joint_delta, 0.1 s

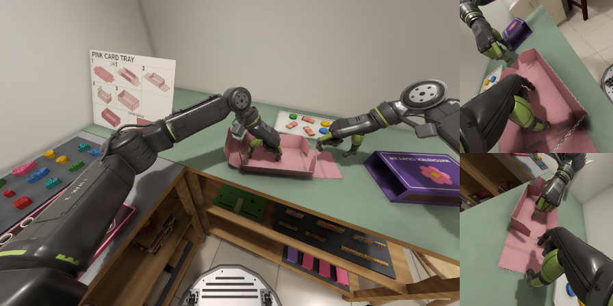R joints 72 69 -56 91 113 -84 -51, 456 -335 852, 1 1 -100, 30 95 1, 39, tips 15 9 117, 15 83 116, 6 43 74, -10 40 66, -21 39 60. L joints 82 5 -74 71 100 -72 -38, 470 -119 815, 1 0 -100, 18 98 0, 55, tips 15 0 125, 14 -95 125, 6 -44 73, -10 -41 65, -21 -39 58. Torso joints 232. Base. Head 0 45. Camera 100 -1 1204, 71 0 -71, 0 -100 0

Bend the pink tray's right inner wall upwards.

R466506501478512525454495t500504498i500497500m500500500r500500500l500499500 L488499489496493502494498t500499500i502501501m500500500r500500499l500500500 B500500500
